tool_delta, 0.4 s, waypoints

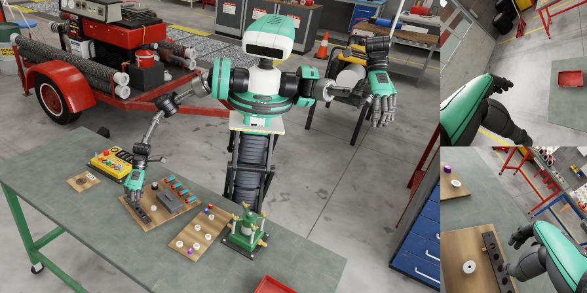R -281 1007 1063, 0 100 0, -16 0 -99, 33, tips 15 23 125, 24 71 126, 6 71 125, -10 41 66, -21 39 59. L 512 460 936, 0 100 0, -7 0 100, 96, tips 15 12 123, 21 -106 124, 4 -106 125, -13 -107 122, -28 -104 102. Base. Camera 1103, 4 55 83, 100 -7 0

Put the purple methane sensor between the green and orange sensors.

R628576514499500482500t500500500i500500500m500500500l501500499 L500500500500500500500 B500500500
